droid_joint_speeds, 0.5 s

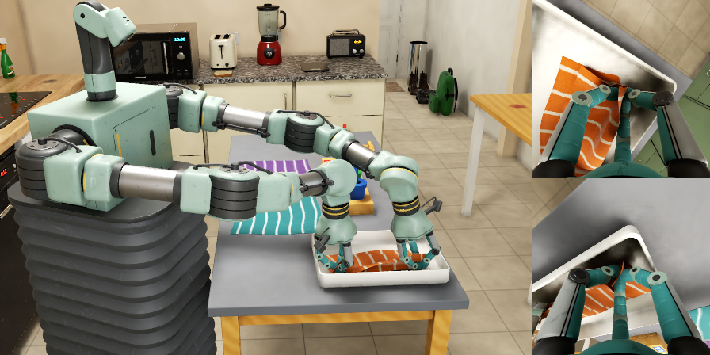R joints 86 -7 -102 61 -114 88 80, 539 117 24, 3 7 -100, -79 61 2, 0, tips 0 -10 144, 1 4 141, -8 2 143. L joints 81 15 -91 43 -129 84 -1, 719 199 22, 26 7 -96, 96 -14 24, 0, tips 0 9 143, 8 -3 142, -7 2 141. Torso joints 384. Base. Camera 799 -933 739, -35 84 -41, 93 37 -3

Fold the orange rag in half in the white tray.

[0.00, 0.03, 0.00, 0.04, 0.00, -0.01, 0.01, 0.85, 0.000, -0.065, 0.038, 0.077, 0.043, 0.056, -0.077, 0.045, 0.061, 0.00, -0.09, 0.01, -0.15, 0.02, -0.01, -0.06, 0.80, 0.000, 0.070, 0.038, 0.080, -0.047, 0.058, -0.082, -0.045, 0.057, 0.000, 0.000, 0.000, 0.000]
